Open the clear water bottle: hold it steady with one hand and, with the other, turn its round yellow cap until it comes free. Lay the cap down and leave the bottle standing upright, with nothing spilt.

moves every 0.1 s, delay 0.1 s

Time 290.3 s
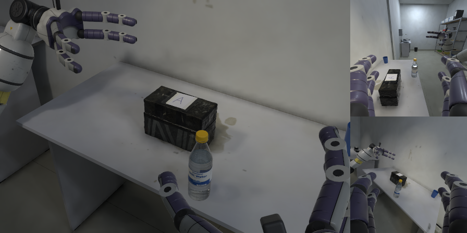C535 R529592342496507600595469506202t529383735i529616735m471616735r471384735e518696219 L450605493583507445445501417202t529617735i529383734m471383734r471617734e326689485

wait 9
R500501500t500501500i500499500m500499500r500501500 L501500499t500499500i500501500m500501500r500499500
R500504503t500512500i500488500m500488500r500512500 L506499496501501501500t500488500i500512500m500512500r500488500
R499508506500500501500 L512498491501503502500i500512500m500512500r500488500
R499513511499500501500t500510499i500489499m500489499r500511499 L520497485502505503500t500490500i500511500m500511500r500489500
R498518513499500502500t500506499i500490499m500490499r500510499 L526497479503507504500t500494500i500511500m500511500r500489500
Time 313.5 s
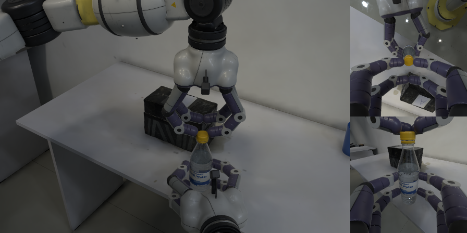C535 R519672426490526596599500510050t529463734i529539734m471539734r471461734e486722261 L520640434501600498400501508023t529524709i529476710m471489710r471511710e410580475

L500500500t500499500i500502500m500501500r500499500
Lt500501499i500499499m500499500r500501500
L500501500t500503499i500496499m500497500r500503500
Lt500506500i500494500m500495500r500505500
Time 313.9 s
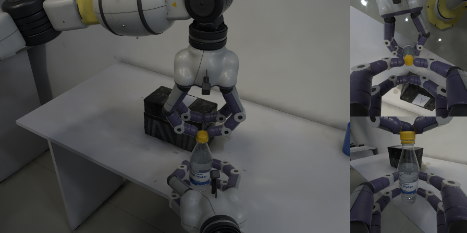C535 R519672426490526596599500510050t529462734i529538734m471539734r471461734e486722261 L520639434500600500400500508023t529525710i529476710m471488710r471512710e411579474

Lt500515503i500486503m500479500r500521500
Lt500508501i500492500
Lt500502500i500497500
hold
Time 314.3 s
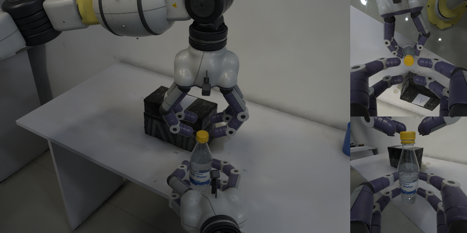C535 R519672426490526596599500510050t529462734i529538734m471539734r471461734e486722261 L520640434500600500400500508046t529536711i529465711m471470710r471530710e411579474

hold
Lm500499500r500501500
L500499500500499500500
L500498500
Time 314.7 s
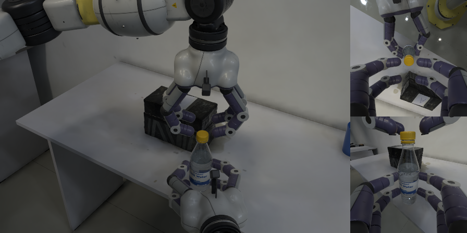C535 R519672426490526596599500510050t529462734i529538734m471539734r471461734e486722261 L520640434500600500400500508042t529534711i529466711m471467710r471533710e411579474

hold
hold
hold
hold
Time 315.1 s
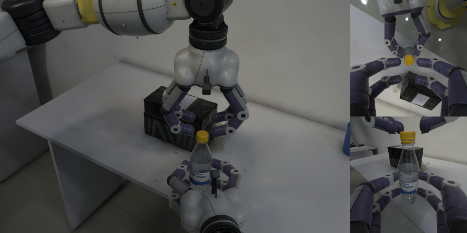C535 R519672426490526596599500510050t529462734i529538734m471539734r471461734e486722261 L520639434500600500400500507042t529534711i529466711m471466710r471534710e411579474

hold
L500501500t500498499i500502499m500502499r500498499
L500502500t500495498i500508497m500507497r500493497
Lt500495500i500505500m500505500r500495500
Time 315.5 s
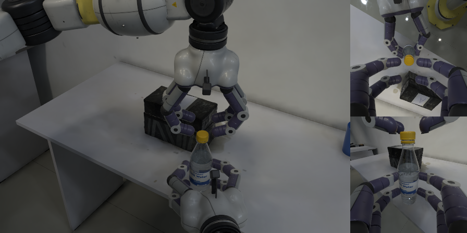C535 R519672426490526596599500510050t529462734i529538734m471539734r471461734e486722261 L520639434500600500400500507041t529534711i529467711m471467710r471533710e411579474

Li500504501
Lt500498501i500503502m500503502r500497502
Lt500498501i500504501m500504501r500496501
Lt500497500i500505500m500505500r500495500
